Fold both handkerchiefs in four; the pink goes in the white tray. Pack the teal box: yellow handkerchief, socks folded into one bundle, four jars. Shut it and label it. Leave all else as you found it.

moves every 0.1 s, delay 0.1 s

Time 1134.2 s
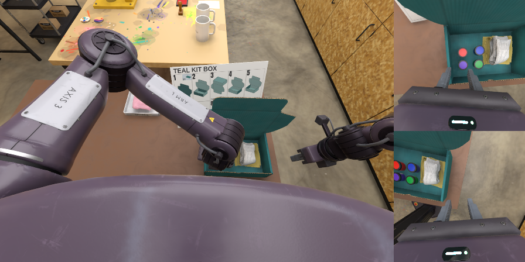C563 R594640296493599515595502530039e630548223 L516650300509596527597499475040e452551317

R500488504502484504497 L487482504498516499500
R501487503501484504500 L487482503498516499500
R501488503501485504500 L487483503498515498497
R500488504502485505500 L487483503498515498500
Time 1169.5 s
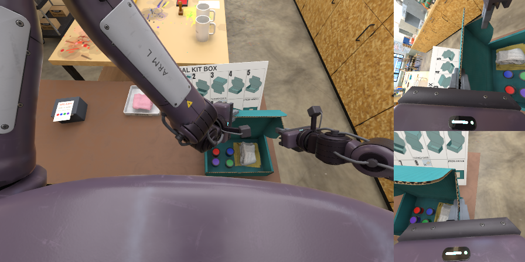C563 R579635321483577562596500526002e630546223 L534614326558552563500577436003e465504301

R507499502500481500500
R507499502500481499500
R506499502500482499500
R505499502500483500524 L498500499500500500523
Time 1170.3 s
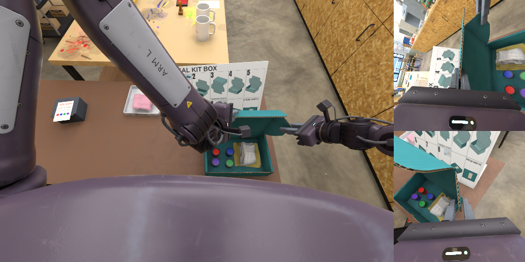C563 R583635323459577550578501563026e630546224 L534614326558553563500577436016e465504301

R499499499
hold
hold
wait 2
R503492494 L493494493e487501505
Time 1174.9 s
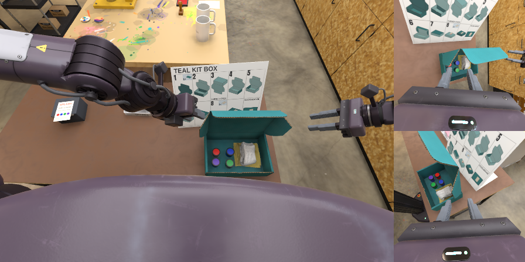C563 R600620320440575526541501591039e631545229 L500605317553581523585448488040e392523291

R500499502500494500500 L494503502487488496500
R497500504501493500504 L497507505486488497500
R496501506501492500500 L498508507486488498500e505502506
R496501506500492500500 L498508508486488498500e506501506
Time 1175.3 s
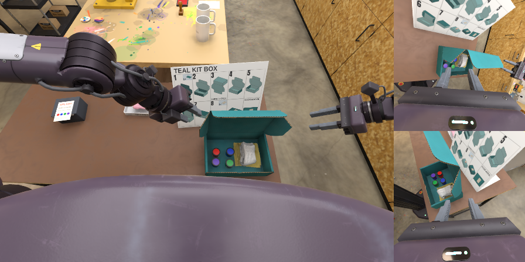C563 R600621322437575521532500595044e632547236 L498607318555582516581443515041e391526291

R496500505500493500500 L498508507486488498500
R496500504500493500500 L498508506486488498504
R496500504500492500503 L498507506486487498500
R495501505500492500500 L498508506486487498505
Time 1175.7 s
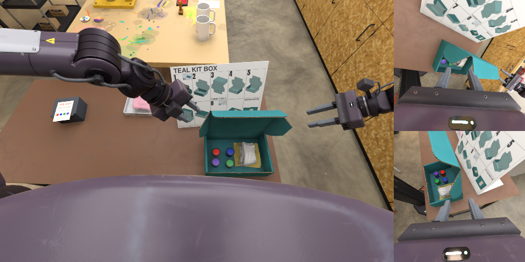C563 R599621324435575513520500598047e631549243 L498610322555583508574447542041e392528293

R495501506500492500500 L498508507486488498500
R496501505500492500500 L498508507486488498500
R496500505500492500500e495499524 L497508507486488498500
R496500505500493500500 L497508506486488498500
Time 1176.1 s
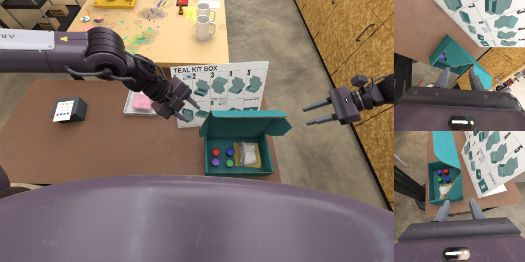C563 R597622327433574505508500600047e630550252 L497614325556583500562457566046e393531295

R496500505500493500503 L498508506486488498500
R495501504500492500500 L498507506486488498504
R495501505500492500500 L498507507486488498500e505506506
R496501505500492500500 L498508507486488498505
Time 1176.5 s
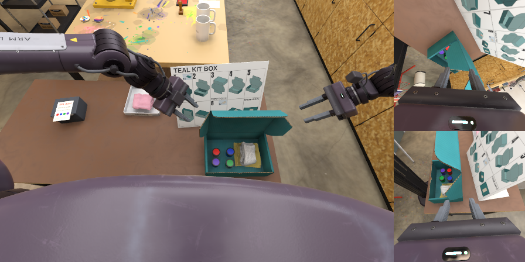C563 R596622330433574497496500600050e627550262 L497617328559580493547472584046e394535297

R495501505500492500500 L498508507486488498500
R495501504500493500500 L498508506486488498506
R496500504500493500500 L498508506486487498500
R496501504500493500503e486487526 L499508505487488498500
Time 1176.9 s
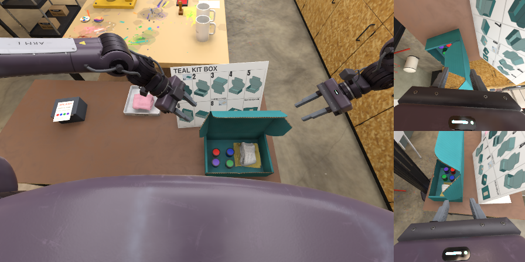C563 R595623332433574490485500599050e623547271 L497622332563577487530491595052e395540298

R493504502501495499500e492491515 L503509503492493499500
R490508498e498496503 L507510499
R490510495500500500500 L509510496
R490509496e498502501 L508510496
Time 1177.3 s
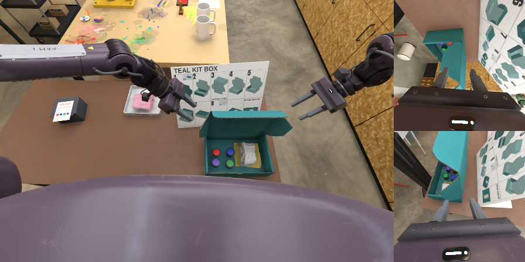C563 R592626333435574486479500598053e622545273 L499626332565574485521501598052e397543300

R493505498e498500503 L505506498
R496501499e499499504
hold
hold
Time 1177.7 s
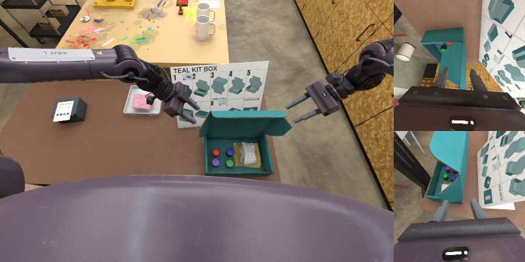C563 R590628333434574486479500598053e622545273 L501628332565574485521501598052e398544301

R499499498 L499499498
hold
hold
R499499498 L499499498
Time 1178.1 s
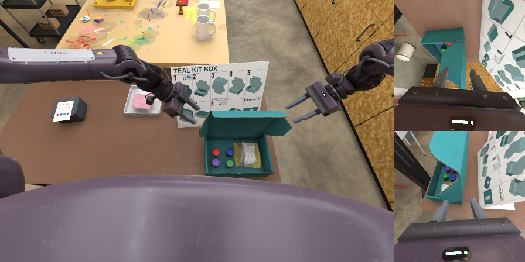C563 R590628333434574486479500598053e622545273 L501628332565575485521500598052e398544301

hold
L499499499
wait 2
R492506498 L505506498
R485511497500499500500 L510511496500499500500
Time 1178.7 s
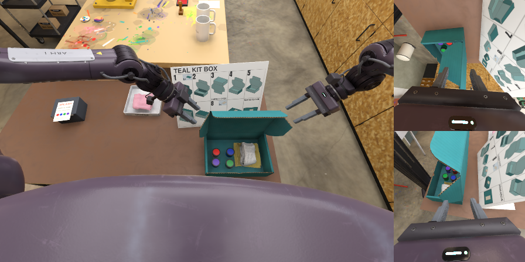C563 R589629333434574486479500598053e622545272 L501628332565575486521500598052e399545302

R486508494 L509508494
R489501493 L507502493
R491499491 L507499492
R491498492 L508499492
